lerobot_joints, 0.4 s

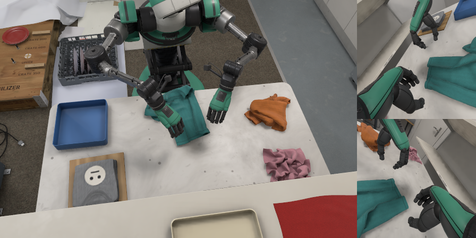R joints 117 34 -78 75 90 -67 -2, 709 -94 112, 0 1 -100, 74 67 1, 40, tips 15 20 125, 21 74 125, 4 74 125, -12 75 122, -28 77 109. L joints 104 36 -61 87 75 -76 8, 675 94 106, 0 1 -100, -79 62 0, 39, tips 15 -20 124, 21 -74 125, 4 -74 125, -13 -75 122, -28 -77 110. Torso joints 61. Base. Camera 1276 -202 1093, -52 12 -85, 20 98 2
{"right_j1.pos": 117.3, "right_j2.pos": 34.2, "right_j3.pos": -78.2, "right_j4.pos": 74.7, "right_j5.pos": 90.4, "right_j6.pos": -66.7, "right_j7.pos": -1.5, "right_grip.pos": 41, "right_thumb_x.pos": 15.2, "right_thumb_y.pos": 19.6, "right_thumb_z.pos": 124.6, "right_index_x.pos": 20.9, "right_index_y.pos": 74.5, "right_index_z.pos": 125.3, "right_middle_x.pos": 4.0, "right_middle_y.pos": 74.1, "right_middle_z.pos": 125.0, "right_ring_x.pos": -12.2, "right_ring_y.pos": 75.1, "right_ring_z.pos": 121.6, "right_little_x.pos": -27.9, "right_little_y.pos": 76.7, "right_little_z.pos": 109.1, "left_j1.pos": 104.4, "left_j2.pos": 36.2, "left_j3.pos": -60.9, "left_j4.pos": 87.3, "left_j5.pos": 74.7, "left_j6.pos": -76.5, "left_j7.pos": 8.3, "left_grip.pos": 41, "left_thumb_x.pos": 14.7, "left_thumb_y.pos": -19.6, "left_thumb_z.pos": 124.1, "left_index_x.pos": 21.0, "left_index_y.pos": -73.7, "left_index_z.pos": 125.1, "left_middle_x.pos": 4.1, "left_middle_y.pos": -74.1, "left_middle_z.pos": 125.1, "left_ring_x.pos": -12.7, "left_ring_y.pos": -74.5, "left_ring_z.pos": 121.7, "left_little_x.pos": -28.0, "left_little_y.pos": -76.7, "left_little_z.pos": 109.5, "t1.pos": 61.3, "forward.pos": 0.0, "left.pos": 0.0, "turn_left.pos": 0.0}

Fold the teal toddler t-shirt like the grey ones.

{"right_j1.pos": 113.8, "right_j2.pos": 29.8, "right_j3.pos": -78.2, "right_j4.pos": 69.8, "right_j5.pos": 90.0, "right_j6.pos": -63.9, "right_j7.pos": -7.2, "right_grip.pos": 41, "right_thumb_x.pos": 15.3, "right_thumb_y.pos": 19.2, "right_thumb_z.pos": 124.6, "right_index_x.pos": 20.8, "right_index_y.pos": 74.6, "right_index_z.pos": 125.3, "right_middle_x.pos": 4.0, "right_middle_y.pos": 74.2, "right_middle_z.pos": 125.0, "right_ring_x.pos": -12.2, "right_ring_y.pos": 75.2, "right_ring_z.pos": 121.6, "right_little_x.pos": -27.9, "right_little_y.pos": 76.9, "right_little_z.pos": 109.0, "left_j1.pos": 102.8, "left_j2.pos": 31.4, "left_j3.pos": -63.9, "left_j4.pos": 85.3, "left_j5.pos": 67.1, "left_j6.pos": -73.6, "left_j7.pos": 17.4, "left_grip.pos": 42, "left_thumb_x.pos": 14.8, "left_thumb_y.pos": -19.2, "left_thumb_z.pos": 124.2, "left_index_x.pos": 21.0, "left_index_y.pos": -73.8, "left_index_z.pos": 125.1, "left_middle_x.pos": 4.1, "left_middle_y.pos": -74.2, "left_middle_z.pos": 125.0, "left_ring_x.pos": -12.7, "left_ring_y.pos": -74.7, "left_ring_z.pos": 121.6, "left_little_x.pos": -28.0, "left_little_y.pos": -77.0, "left_little_z.pos": 109.5, "t1.pos": 61.3, "forward.pos": -0.1, "left.pos": 0.0, "turn_left.pos": 0.0}
